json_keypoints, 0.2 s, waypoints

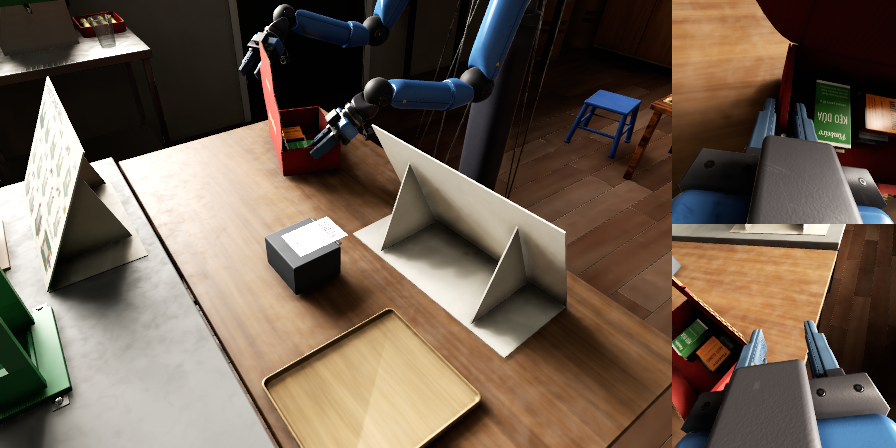R 725 -123 174, 68 53 -50, 62 -79 0, 48. L 642 216 66, 76 -9 -64, -12 -99 0, 23. Base. Camera 984 1235 676, -29 -72 -63, -93 37 0
{"right": {"points": [643.0, -186.7, 234.5, 703.7, -95.8, 174.3, 745.7, -149.5, 174.1]}, "left": {"points": [550.9, 227.6, 143.3, 639.8, 195.2, 66.4, 645.0, 237.6, 66.4]}, "base": [0.0, 0.0, 0.000]}

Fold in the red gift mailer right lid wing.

{"right": {"points": [643.1, -186.6, 234.9, 703.7, -95.7, 174.7, 745.8, -149.5, 174.5]}, "left": {"points": [550.8, 227.8, 143.3, 640.9, 206.4, 66.3, 643.4, 226.8, 66.4]}}
